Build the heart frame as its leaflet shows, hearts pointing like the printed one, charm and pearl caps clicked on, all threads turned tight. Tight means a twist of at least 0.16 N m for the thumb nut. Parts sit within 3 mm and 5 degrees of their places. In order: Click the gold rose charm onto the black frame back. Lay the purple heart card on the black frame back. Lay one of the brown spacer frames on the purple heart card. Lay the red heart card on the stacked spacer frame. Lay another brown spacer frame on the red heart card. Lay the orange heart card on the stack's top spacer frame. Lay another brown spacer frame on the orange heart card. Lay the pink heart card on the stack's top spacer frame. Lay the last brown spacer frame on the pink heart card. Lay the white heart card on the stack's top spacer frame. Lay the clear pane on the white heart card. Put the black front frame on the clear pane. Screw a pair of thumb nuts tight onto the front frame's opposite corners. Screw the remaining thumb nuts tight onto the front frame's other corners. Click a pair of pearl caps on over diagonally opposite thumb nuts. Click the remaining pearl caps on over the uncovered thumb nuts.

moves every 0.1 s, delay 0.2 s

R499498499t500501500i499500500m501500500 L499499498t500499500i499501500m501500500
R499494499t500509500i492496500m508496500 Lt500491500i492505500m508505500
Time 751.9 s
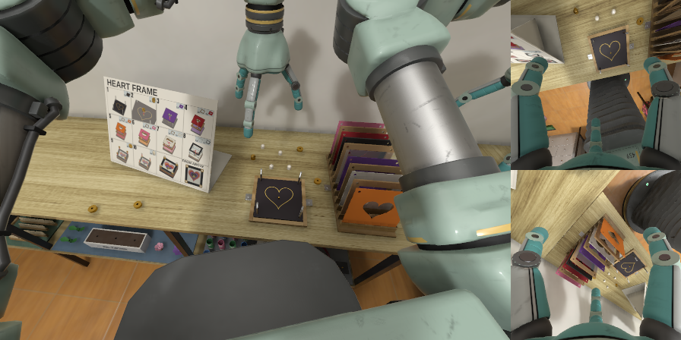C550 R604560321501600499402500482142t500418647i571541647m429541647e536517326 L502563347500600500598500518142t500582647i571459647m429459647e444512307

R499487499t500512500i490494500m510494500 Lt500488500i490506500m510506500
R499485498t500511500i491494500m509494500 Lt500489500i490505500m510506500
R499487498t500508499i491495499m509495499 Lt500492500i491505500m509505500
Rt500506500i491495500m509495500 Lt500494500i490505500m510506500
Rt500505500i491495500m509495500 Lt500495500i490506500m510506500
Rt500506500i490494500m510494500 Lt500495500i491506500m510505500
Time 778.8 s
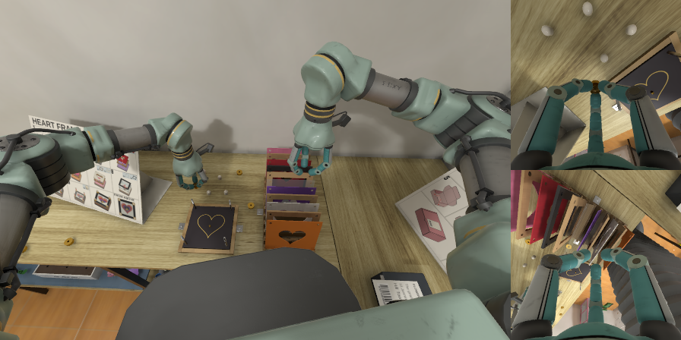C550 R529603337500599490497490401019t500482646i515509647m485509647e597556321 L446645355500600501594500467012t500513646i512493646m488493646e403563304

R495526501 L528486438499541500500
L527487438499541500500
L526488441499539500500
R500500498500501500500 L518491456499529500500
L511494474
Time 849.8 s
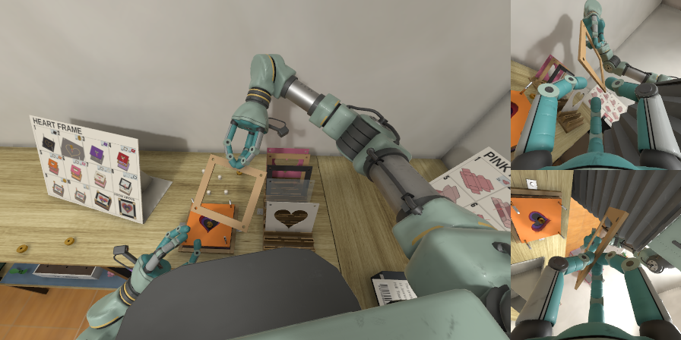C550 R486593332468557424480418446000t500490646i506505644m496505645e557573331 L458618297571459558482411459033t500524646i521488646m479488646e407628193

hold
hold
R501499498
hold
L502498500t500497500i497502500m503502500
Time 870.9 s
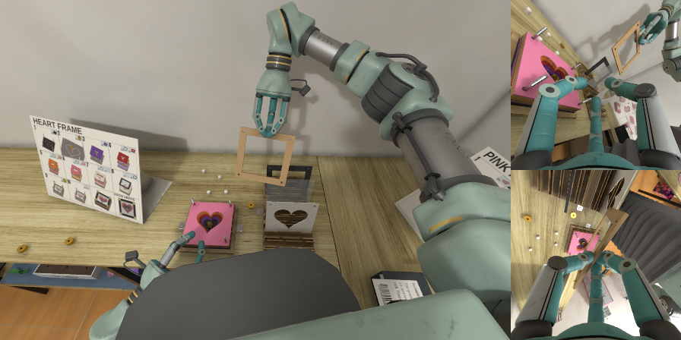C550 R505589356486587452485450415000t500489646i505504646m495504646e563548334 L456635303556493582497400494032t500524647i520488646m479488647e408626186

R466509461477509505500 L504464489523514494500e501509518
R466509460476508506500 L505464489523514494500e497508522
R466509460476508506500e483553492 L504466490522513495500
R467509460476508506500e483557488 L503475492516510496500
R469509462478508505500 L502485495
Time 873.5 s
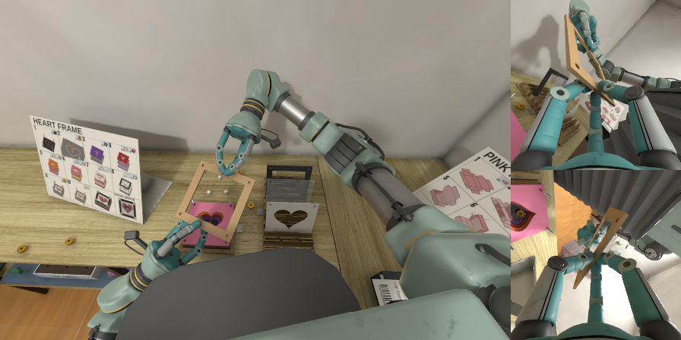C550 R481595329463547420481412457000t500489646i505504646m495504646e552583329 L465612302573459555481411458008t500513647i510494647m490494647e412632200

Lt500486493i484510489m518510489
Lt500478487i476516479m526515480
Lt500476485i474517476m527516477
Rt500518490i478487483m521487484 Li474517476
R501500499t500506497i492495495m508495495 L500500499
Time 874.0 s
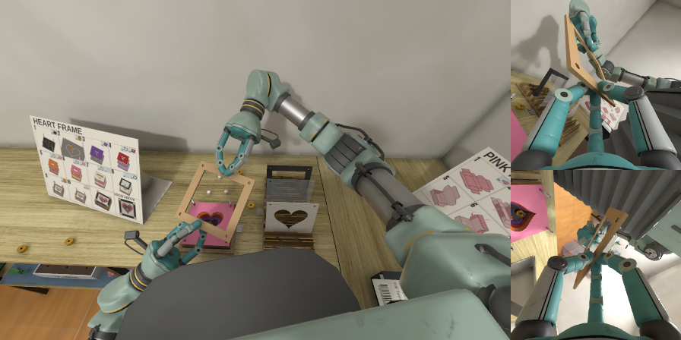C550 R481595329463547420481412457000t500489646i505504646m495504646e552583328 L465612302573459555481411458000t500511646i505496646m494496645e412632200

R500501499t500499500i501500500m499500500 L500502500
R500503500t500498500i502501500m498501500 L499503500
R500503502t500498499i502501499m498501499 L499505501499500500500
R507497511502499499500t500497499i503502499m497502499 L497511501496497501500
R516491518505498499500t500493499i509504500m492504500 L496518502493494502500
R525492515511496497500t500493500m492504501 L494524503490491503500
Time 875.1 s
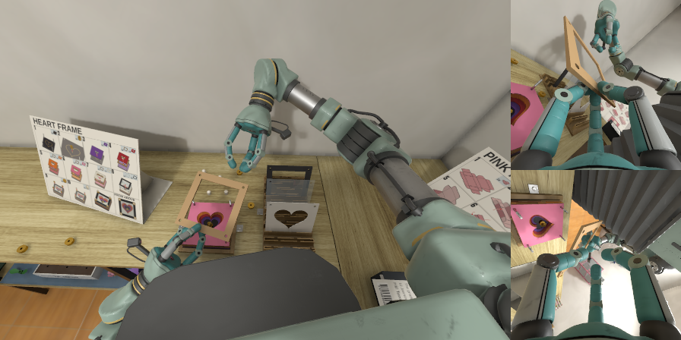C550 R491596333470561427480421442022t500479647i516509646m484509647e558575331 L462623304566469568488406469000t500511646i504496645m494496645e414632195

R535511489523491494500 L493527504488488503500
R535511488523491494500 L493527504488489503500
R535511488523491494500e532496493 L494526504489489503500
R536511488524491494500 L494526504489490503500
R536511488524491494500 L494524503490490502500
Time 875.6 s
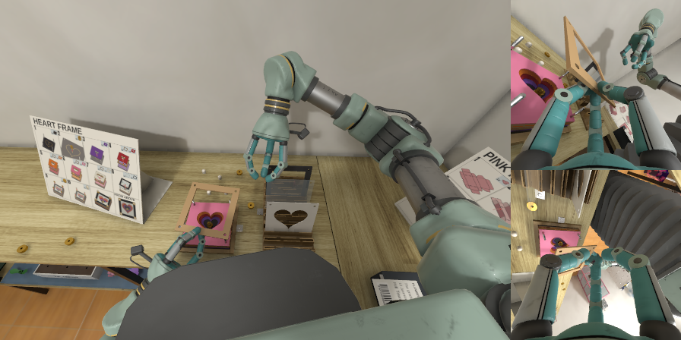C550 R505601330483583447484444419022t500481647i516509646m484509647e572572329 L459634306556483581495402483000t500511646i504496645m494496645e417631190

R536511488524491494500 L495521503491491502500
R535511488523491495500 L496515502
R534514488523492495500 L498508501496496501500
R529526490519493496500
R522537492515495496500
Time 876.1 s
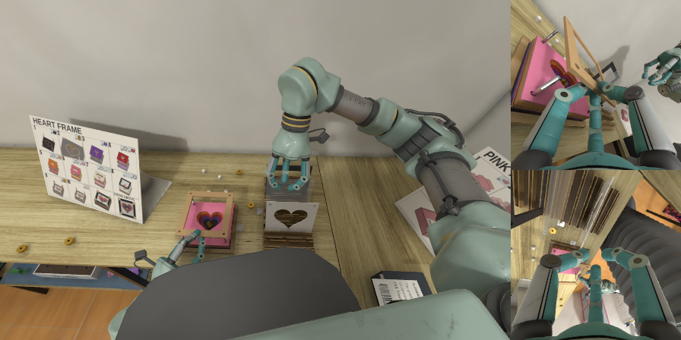C550 R518606327495596474491474404022t500481647i516509646m484509647e585570326 L457643308547495588499400494000t500511646i504496645m494496645e419631188

R514534495
R507522497
hold
hold
hold
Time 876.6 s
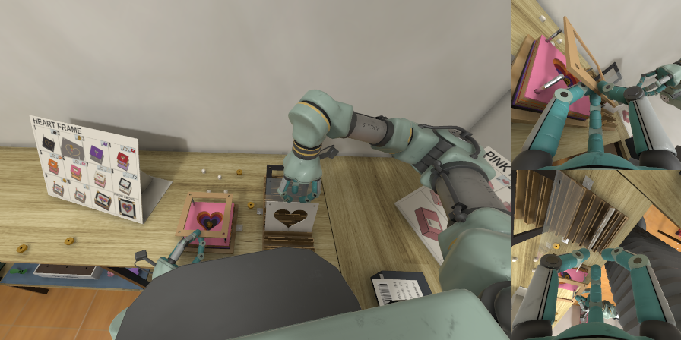C550 R526617325499599490496490401022t500481647i516509646m484509647e593573321 L456643309546496589500400496000t500511646i504496645m494496645e419631188

hold
R500506498t500501500m501500500 L500502498
R499514497t500505498i495497498m505497498 L500505498
R499520497t500501500i500501500m501500500 L500508498
R499521497t500503498i496498498m504498498 L500509499
R499519497t500499501i501501501m499501501 L500510499500500500500
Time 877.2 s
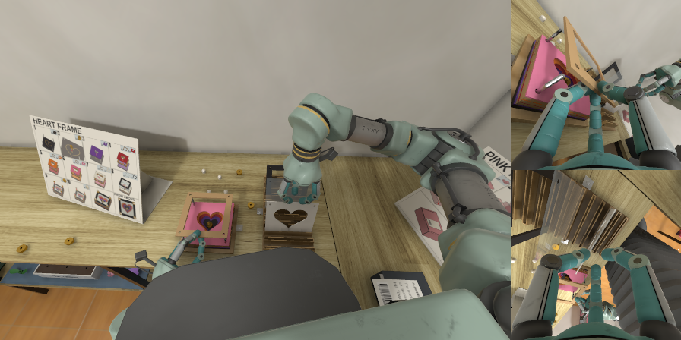C550 R526619325500599490496490401019t500482647i515509646m485509646e594575320 L457644308546496589500400496000t500511646i504496645m494496645e420631188

R500517497 L500510499
R500512498 L500508499
R500506498
hold
hold
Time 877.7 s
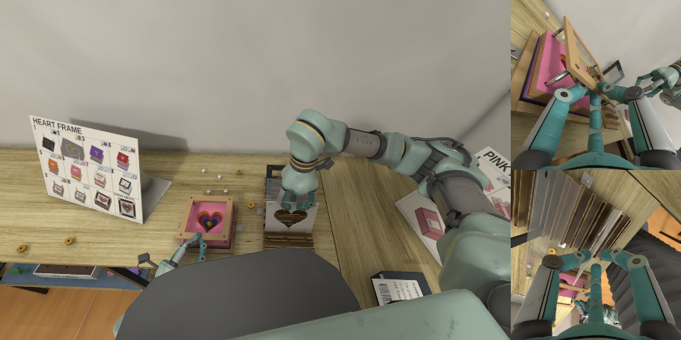C550 R525626324500599490496490401018t500483647i515509646m486509646e594579319 L457648308546496589500400496000t500511646i504496645m494496645e423632188

hold
Rt500505500i497498500m503498500 L500503500493500500500t500482490i480513484m520512485
R500499499t500506500i496498500m504497500 L499506498487500501500t500494497i493505496m507505496
Rt500506500i496497500m504497500 L495506491487500501500t500501500i501500500m499500500
Rt500506500i496497500m505497500 L491504482t500502500i502499500m498499500
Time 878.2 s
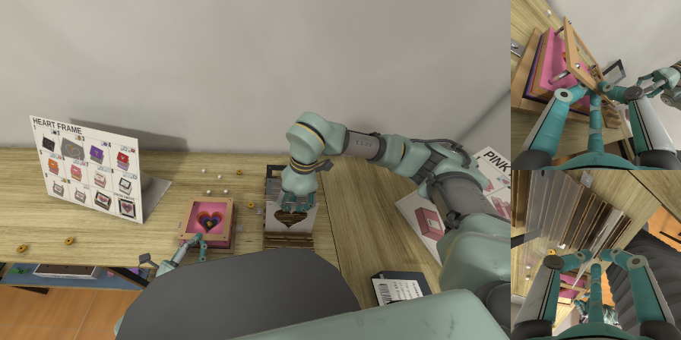C550 R525627324500599490496490401015t500485647i514508647m486508647e594580318 L457649308546499589500400499000t500511646i505496646m494496645e422632188

Rt500506500i496497500m505497500 L488501475t500502499i502499499m498498499
Rt500502500i496498500m505497500 L487498474498500500500t500502499i502499499m498499499
Rt500500499i500500499m506496499 L490494479496501500500i503498500m498499500
Rt500508496i494496496m507495495 L494488487492500500500t500501500i505498500m497499501
Rt500517491i483490488m517489487 L500481499490500500500i504499501m497499502
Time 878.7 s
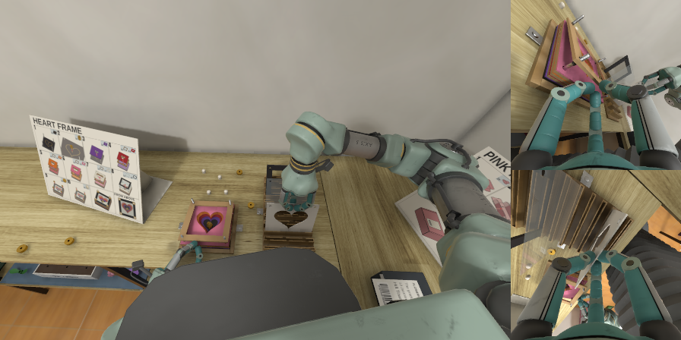C550 R525627324500599490496490401004t500490648i509506647m492505648e594580319 L453651302546508588501400509008t500515646i508494645m491494645e413627184

R499495500t500525485i474485480m525485478 L505477508489500500500t500500501i503499501
R499476503t500525483i474483478m526483476 L511481518491500500500i502500501m498499501
R498454506i474484478m526483476 L516490524
R497436507t500524484e491462516 L516502521
R495426506e489451518 L513511513m499500500
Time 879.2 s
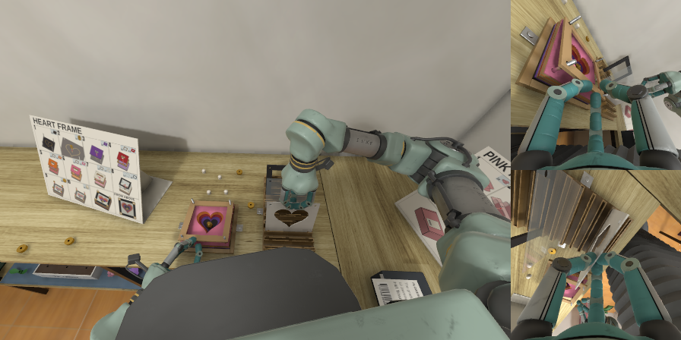C550 R525624325500599490496490401000t500493646i505505645m495505646e594579319 L455645303546518587500402521013t500515647i512492646m488493647e390618194

R494423503500499500500e488445517 L508515506
R492424502499500500500 L504515501
R486432502495501501500 L501511500
R479445503489504502500 L499505498501500500500
R472465503483506504500 L493490494506500500500
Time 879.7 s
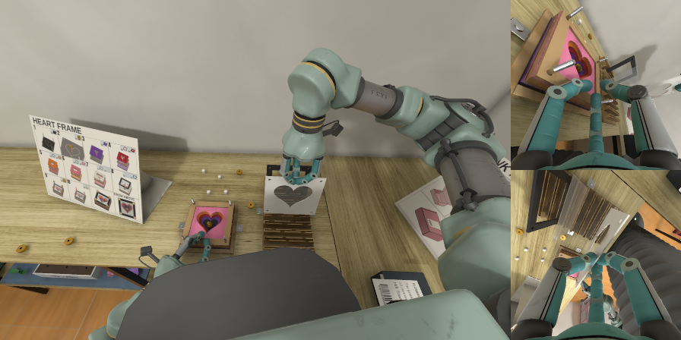C550 R523597327499599490496490401000t500493646i505505645m495505646e590561325 L459649308546520586501403522014t500515647i513493647m487492647e389620203

R470484503480507505500 L488478488511500500500
R476495502484506504500 L488477488
L491484490507500500500
hold
hold
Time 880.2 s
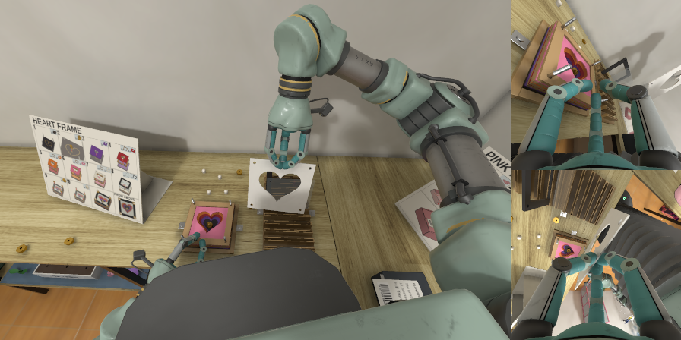C550 R513586328494595470490470405000t500493646i505505645m495505646e581555329 L456644305546513588501401514014t500515647i513493646m487492647e395622194

hold
hold
R491502500493502502500 L502489497507504499500t500504500i504498500m497498500
R481505501487505503500 L503480493513508497500t500509500i508495500m492495500
R472507501481507505500 L503472490519511496500i508495500
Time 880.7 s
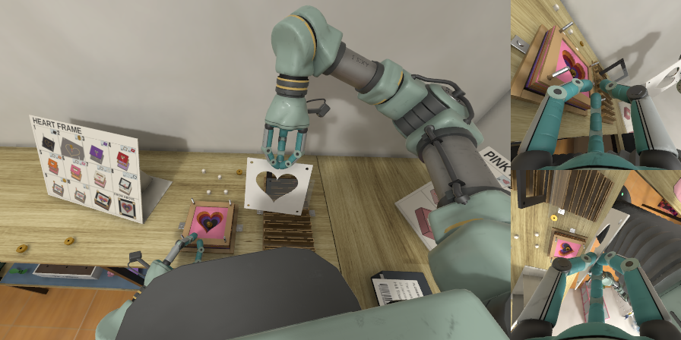C550 R512586328493595468489468406000t500493646i505505645m495505646e580556330 L455643305546511588500401512014t500515647i513493647m487492647e398622191

R469508502478508505500 L503469488521513495500
R468509502477508506500 L503467488523513495500
R467509502477508506500 L503465489523514494500
R467510502477509506500 L503465489524514494500
R467509501477509506500 L503464490523514494500
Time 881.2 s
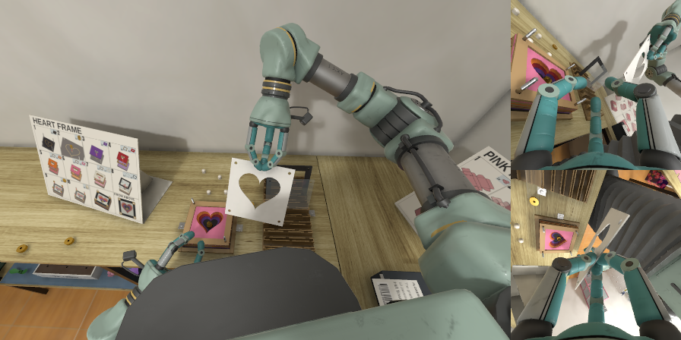C550 R502589329484583447484444418000t500493646i505505645m495505646e572563331 L457632301559488580495401489033t500524647i521488647m479488647e413627185

R468509501477509505500 L504464490523514494500
R468509501477508505500 L504467490522513495500
R468509501477509506500e468529495 L503475493517510496500
R469510501479508506500 L502485495
R478507500484506504500
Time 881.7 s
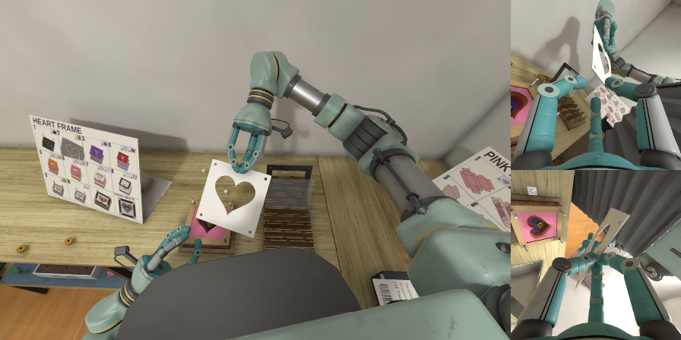C550 R489592329471562427480421441000t500493646i505505645m495505646e561573331 L458619297570462561484409462033t500524647i521488647m479487647e416631191

hold
R496500499496502501500
hold
R500499498
hold
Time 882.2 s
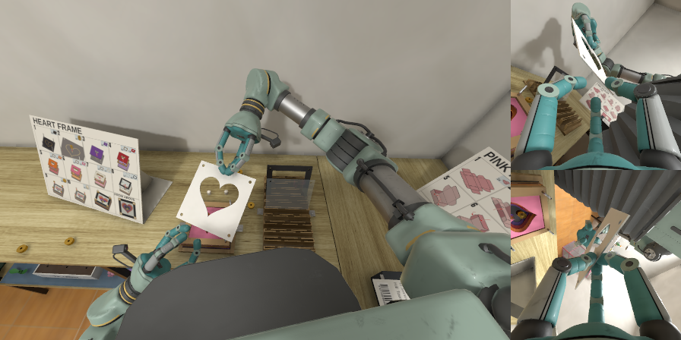C550 R482595329464547419481412457000t500493646i505505645m495505646e553580329 L459617296571457556481412457033t500524647i521488647m479487647e415632194

hold
L508493505499500500500t500495500i496502500m503502500
L516487510497501501500t500494500m504503500e496502511
L521482514t500494500i496503500m504503500e497504514
L521483513t500494500i496503500m504503500e498504515
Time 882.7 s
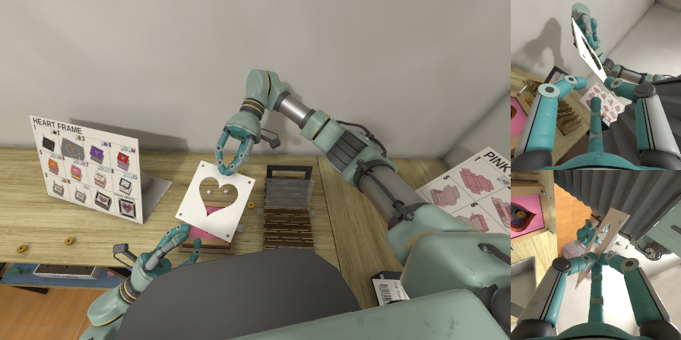C550 R481595329464547420481412457000t500493646i505505645m495505646e553581329 L459616297571458556481412457029t500522647i520488647m480488647e415632194

L515487509t500494500i496503500m505502500e500504511
R501499499 Lt500494500i495502500m505502500e500503507
Lt500494500i495502500m505503500
Lt500494500i495502500m505503500
Lt500494500i495503500m505503500
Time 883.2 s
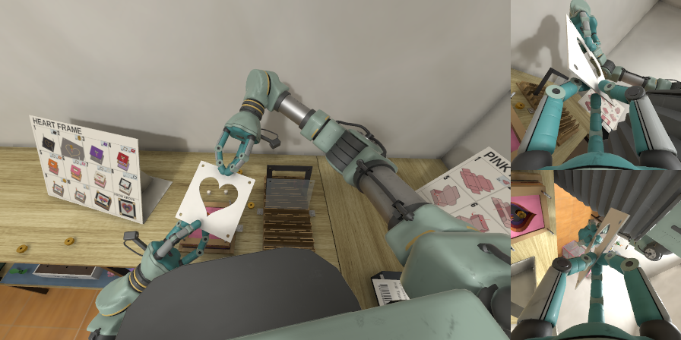C550 R481595329464547420481412457000t500493646i505505645m495505646e553581329 L465611301572459556481411460013t500512647i514492647m487492647e415633198

Lt500498500i495503500m505503500
Lt500500499i500501499m506504499
Lm506504499
Lt500487494i488508493m511507493
Lt500478488i477514485m520513484
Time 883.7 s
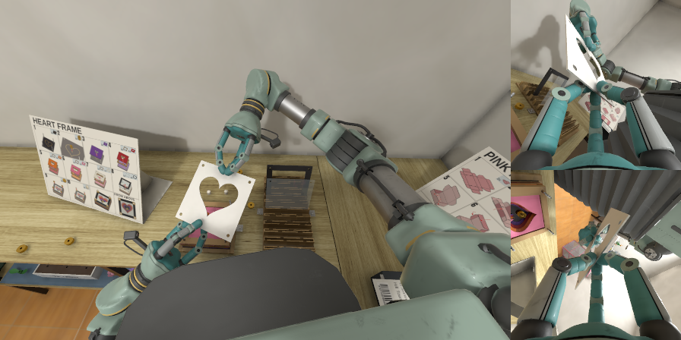C550 R481595329464547420481412457000t500493646i505505645m495505646e553581329 L466611301572459556481411460005t500510648i509494647m492495648e415633198

Lt500472482i471517477m526517476
Li474517478m525518476
Rt500518489i480487485m521486484
R501499499t500506497i493495496m508495496 L500500499t500475484i475518478
R500500500t500499500i501500500m499500500 L500502500
R499502500t500498500i502501500m498501500 L499503500
R500503502t500498499i502501499m497501499 L499506500499499500500
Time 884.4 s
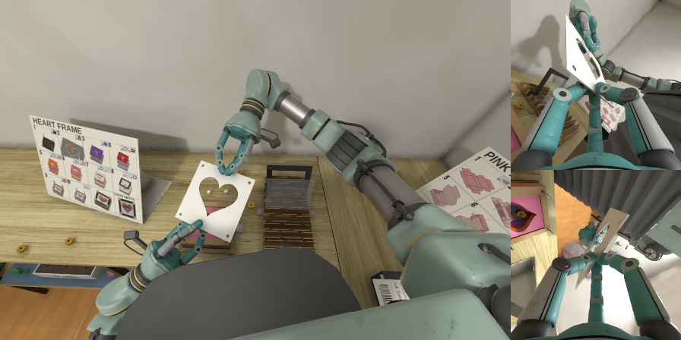C550 R481595329464547420481412457000t500492647i506505645m494505647e553581329 L466611301572459556481411459000t500507647i506495645m495495646e415633198

R507497511502499500500t500497499i503502499m497502499 L497512501497497501500m524519477
R515491521504499499500t500492500i506503501m494503500 L495519502493494502500
R525492523510496498500t500492500i506502502m494502501 L494524504490491503500
R531498518516494496500m495501501 L493526504488490503500i476519478
R535505512521492495500t500499500i503500501 L493527504488489503500
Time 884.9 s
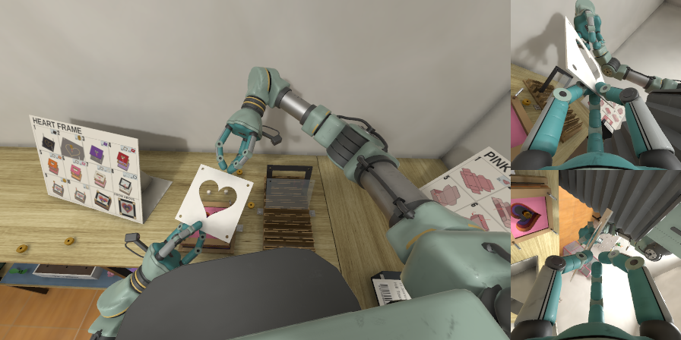C550 R483595333465549420481413455012t500484647i511508645m489508646e553578330 L464615302571462560483409462000t500507647i506495645m495495646e416633197

R536508508523492495500t500501500 L493527504488489503500
R537510507524492494500 L493528504488489503500t500475483m523520477
R537510507524492494500m499500500 L493528505488489503500
R536510507524491494500 L493528505488489503500
R536510506524491494500 L493527505488489503500
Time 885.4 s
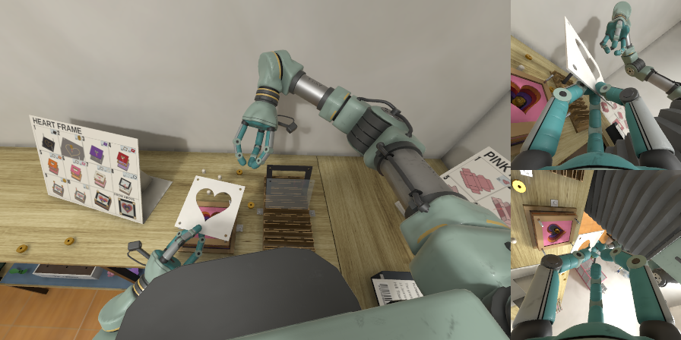C550 R496598339475571434481429432018t500482647i515508647m486508647e562568332 L461627305562476574491403476000t500507647i506495645m495495646e418632192

R536510506523491494500 L493527504488490503500
R536511506523491494500e530495493 L493526504489490503500i477520478m522520478
R536511506524491495500e531495492 L494524504490491503500
R536511506524491495500e533496490 L494521504491492503500
R536511506524491495500e534494489 L496515502493494502500
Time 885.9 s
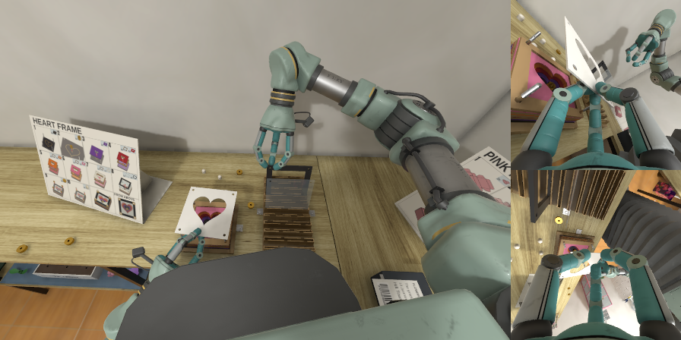C550 R511603342488589457486455412018t500482647i515508647m485508647e574563330 L458638307552490585498401490000t500507647i506496645m495495646e420631188

R535513506523492494500e532498488
R530526504519493495500
R522538503515495496500
R514535501
R507522500505498499500
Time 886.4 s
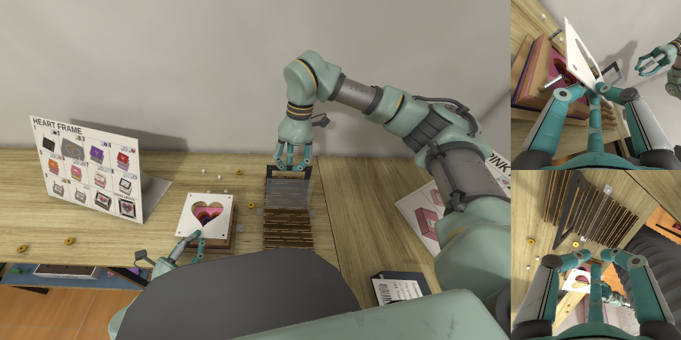C550 R524610346498599484494484401018t500482647i515508647m485508647e587563326 L456643308547498588500400497000t500507647i506496645m495496646e420631188

hold
Li478520479m521520479
hold
hold
R500506499 L500502499500500499500
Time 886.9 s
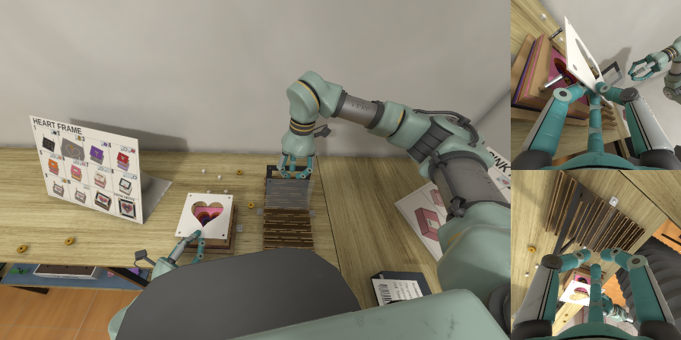C550 R526617346499599490496490401018t500482647i515508647m485508647e590568324 L456643308547498588500400498000t500507647i506496645m495496646e420631188

R500514498 L501504499501499498500
R499519497 L501507499
R499520497 L501509499
R500519497 L500510499500500499500i479521479m520521480
R500517497 L500510499
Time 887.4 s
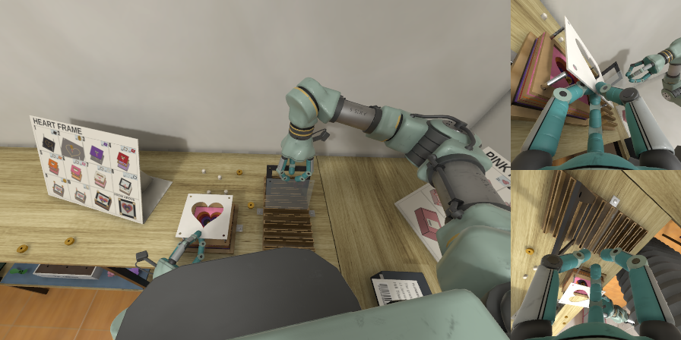C550 R526621346499599490496490401018t500482647i515508647m485508647e590570323 L457645308546497589499400497000t500507647i506496645m495496646e422632187

R500512497 L499508499
R500506498
hold
hold
hold
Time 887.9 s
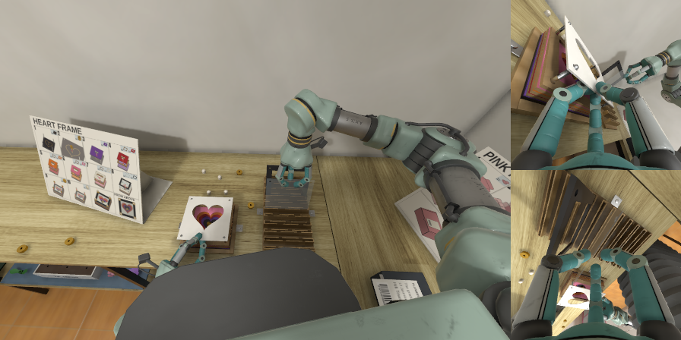C550 R526627345499599490496490401018t500482647i515508647m485508647e590574322 L456648308546497589498400497000t500507647i506496645m495496646e425632188

Rt500504500i496498500m504498500 L501501500494500502500t500480488i482514486m517513487
Rt500505500m505498500 L500503498488500503500t500493496i494506496m505506496
Rt500505500i495497500m505497500 L496502491488500503500t500501500i501500500m499500500
R499499499t500505500i495497500m505497500 L490501482t500502500i502499500m498499500
Rt500505500i495497500m505497500 L488500476t500502499i503499499m498499499
Rt500505500i495497500m505497500 L487499474t500503499i503498499m497498499
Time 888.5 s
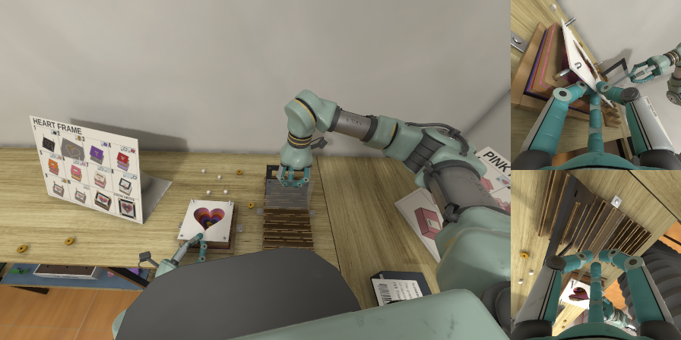C550 R526627345499599490496490401010t500487647i511507647m489507647e590574322 L456650308546505589500400506001t500509648i506495646m494495647e416630188

Rt500500499i495497499m505497499 L490494479496501500500t500505499i506498500m495498500
Rt500509495i489493492m512493492 L494488487493500500500t500504500i503499502
Rt500518489i479487483m521487483 L500481498490500500500t500502500
R499498500t500525484i472484474m528484474 L504476507490500500500i500500501e402463559
R499481503i473484476m527484476 L509481516491500500500e419472571
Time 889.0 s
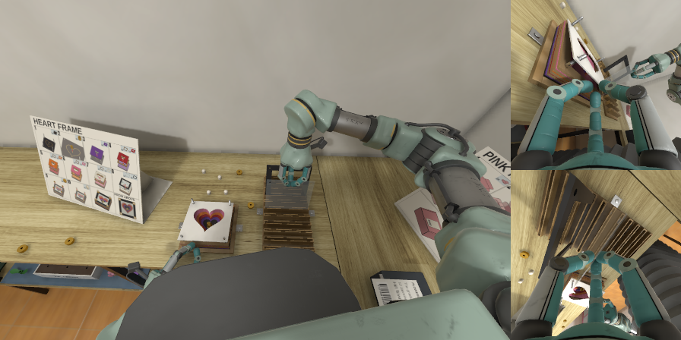C550 R526627345499600490496490401001t500489647i506504647m494504647e590574323 L452649300546511588501401512012t500515647i512493646m489493646e409624183

R499458506 L514490523e453488568
R498437507 L516502521e484503548
R496426506 L514510514e502510527
R494423503 L509516506499500501500e511512508
R492422502 L504518502e514512498
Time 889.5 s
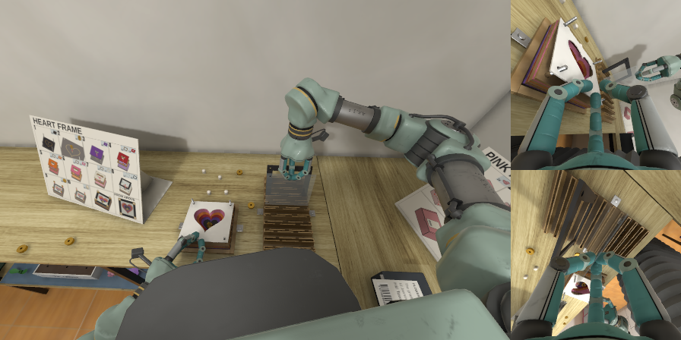C550 R526618347499600490496490401000t500492646i505503646m495503646e590568324 L457643306546519587500402522013t500515647i512493647m488492647e384616204

R487430499496502501500 L501515500e512509496
R480441496490503502500
R473462491484506503500 L495492494505500500500
R469481489480507504500 L488477489510500499500i501499500
R474494489483506504500 L487474487511500500500i501498500
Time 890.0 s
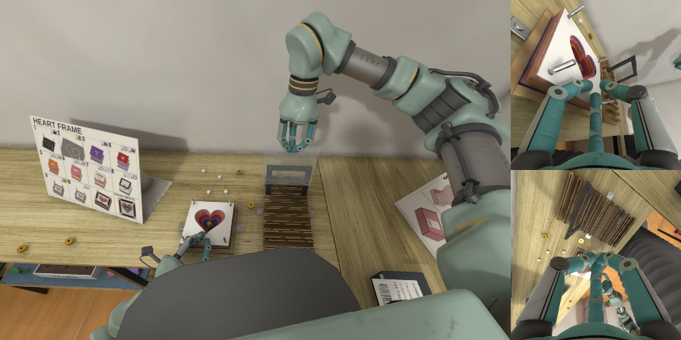C550 R522591348498599487495487401000t500492646i505503646m495503646e585550328 L459649308546520586501403522013t500515647i512494646m488492647e388620205

L490481489508500500500i501499500
R493499495
R498499498498501501500
R500499499
hold
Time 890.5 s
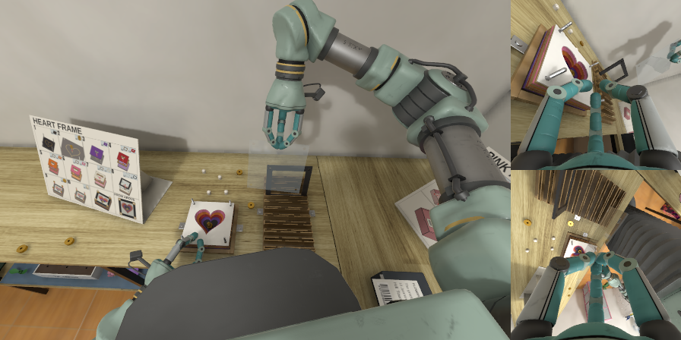C550 R513587344493595469490469406000t500492646i505503646m495503646e577550331 L455643305546512588500401513014t500515647i513492646m488492647e395621193

R500499499 Lt500502500i502499500m497499500
R494501496496502501500 L501493498504503499500t500509500i508495500m491495500
R486503492490504502500 L502486495509506498500t500509500e542516479
R478505489485505503500 L503479492515509497500e555520477
R473507487481507504500 L503474490519511496500e552518483
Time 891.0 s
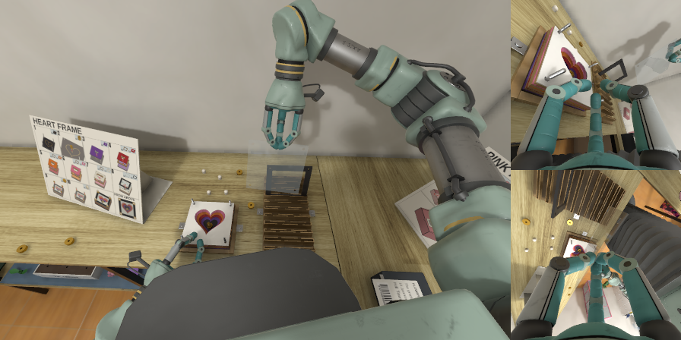C550 R513587344492594468489467406000t500492646i505503646m495503646e577550331 L455642305547510588500401511019t500518647i515491646m485491646e397622191

R470508486479508505500 L502470489521512495500e541515494
R468509485477508506500 L502467489523513494500i501500500e528513503
R467509485477508506500 L502466489523514494500e517512510
R467509484477508506500 L503466489524514494500e513512516
R467509484477509506500 L504466489523514494500e508512520
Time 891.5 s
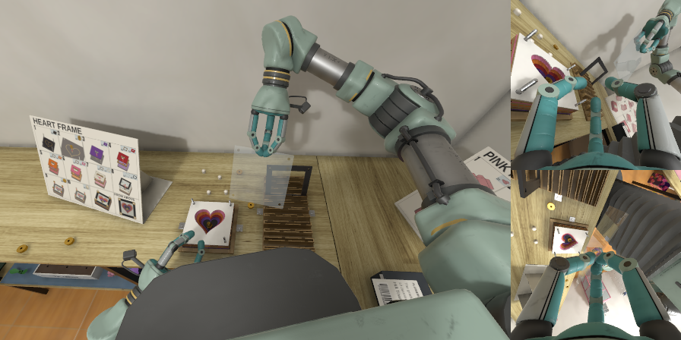C550 R502589339484584448484445418000t500492646i505503646m495503646e568558333 L456632302558489580496401490033t500524647i521488646m479487647e414628185

R467509483477509505500 L504466489523514494500
R468509484477509505500 L504470491520513495500
R468509484477509505500 L502479493515509496500
R471508485479508505500 L501488496
R480506489
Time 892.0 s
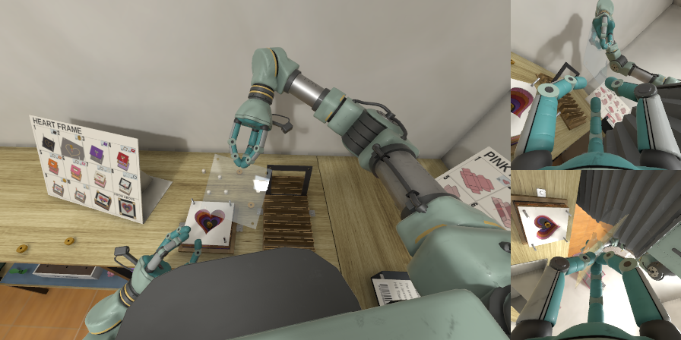C550 R489593333472563428480422440000t500492646i505503646m495503646e559571332 L458619297570463561484409463033t500524647i521488646m479487647e417632191

hold
hold
hold
hold
hold
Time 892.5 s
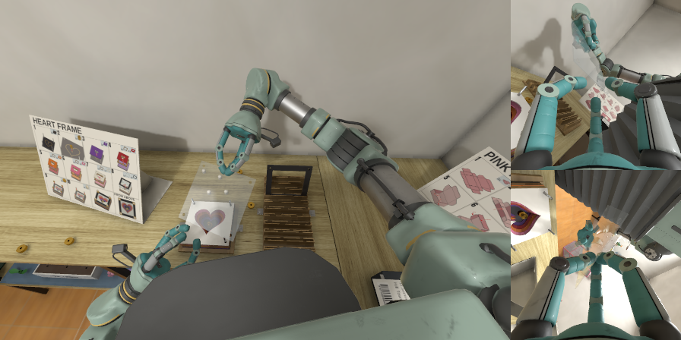C550 R481595329464548420480412457000t500492646i505503646m495503646e553580329 L458616296571457555480412457033t500524647i521488646m479487647e417632194

hold
L510498507501500500500t500495500i496502500m504503500
L519496513503499500500
L524492517t500495500i496502500m504503500
L523489516t500495500i496502500m505503500
L516490510t500495500i496502500
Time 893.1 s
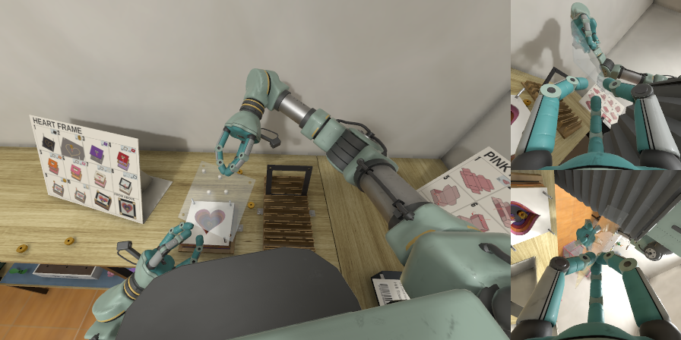C550 R481595329464547420480412457000t500492646i505503646m495503646e553580329 L461616299571456555480413456026t500520647i518489647m482490647e418633196

L509493505t500495500i496503500m505502500
Lt500495500i496503500m505503500
Lt500495500i496503500m505503500
Lt500495500i495502500m505503500
Lt500495500i495502500m505503500
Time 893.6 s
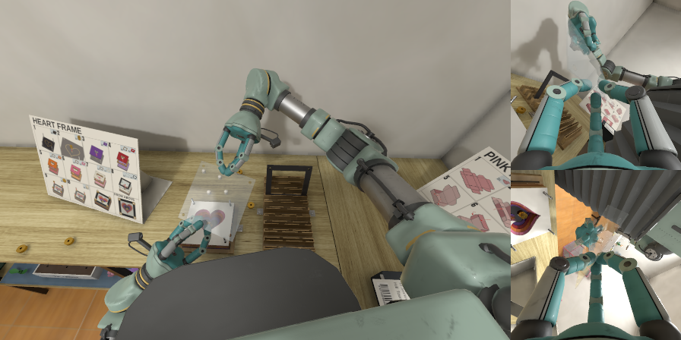C550 R481595329464547420480412457000t500492646i505503646m495503646e553580329 L466613302571455555481413455012t500513647i513493647m488493647e421636200

Lt500499500i495503500m501501500
Li495503499
Li495504499
Lt500488494i490507493m513508492
Lt500479488i481512484m524514483
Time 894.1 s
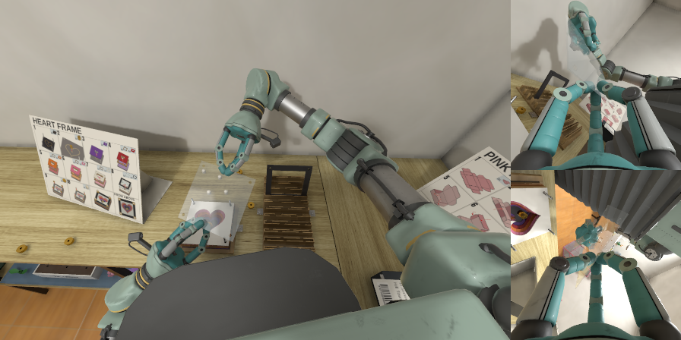C550 R481595329464547420480412457000t500492646i505503646m495504646e553580329 L466613302571456555481413455004t500511648i507495647m491494647e421636200

Lt500473483i474516476m530517476
Rt500517490i479487484m521487484 Lm527517477
R500499499t500506497i492495495m508495495 L500500499t500476484m527517476
R500501499t500499500i501500500m499500500 L499502499i474517476
R499502499t500498500i502501500m498501500 L499503500
R500503502t500497499i502501499m498501499 L498505500
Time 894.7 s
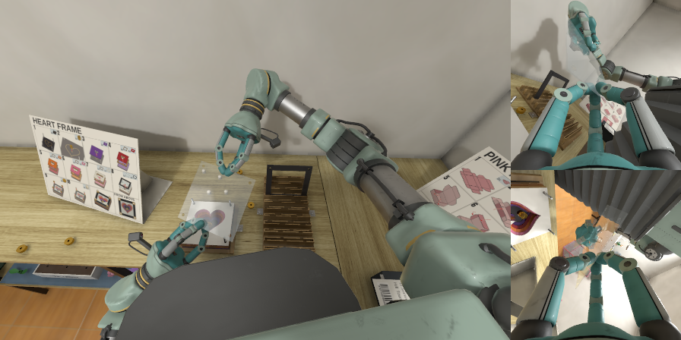C550 R481595329464547420480412457000t500491646i506504646m495504646e553580329 L466613302571455555481413455000t500507646i505496646m495495646e421636200

R506497512501500500500t500497499i503502499m497502499 L497510501497497500500
R515491523504499500500t500491500i509505500m491505500 L495517502493494501500i474516477
R524492528510496498500t500490500m491505501 L493522502489491502500
R531497526516494496500t500493501 L493524502487490503500
R535504522520492495500t500499501 L493524502487490503500
